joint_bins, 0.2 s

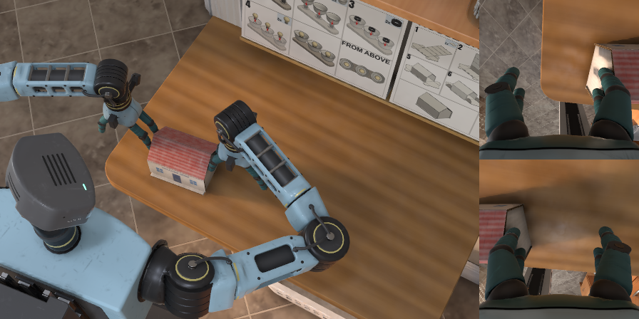R joints 67 49 -64 115 -101 103 -28, 428 -177 76, 0 0 -100, -1 -100 0, 112, tips 18 -65 131, 19 66 131, -19 66 131, -19 -65 131. L joints 85 40 -86 111 -93 93 -19, 428 111 76, 0 0 -100, 0 -100 0, 112, tips 19 65 131, 19 -66 131, -19 -66 131, -19 65 131. Torso joints 657. Camera -253 -534 1582, 41 22 -88, 38 -92 -5

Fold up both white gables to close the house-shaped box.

128 128 128 128 128 128 128 254 128 127 128 128 128 128 128 128 128 128 128 128 128 128 128 128 128 128 128 255 128 128 128 128 128 128 128 128 128 128 128 128 128
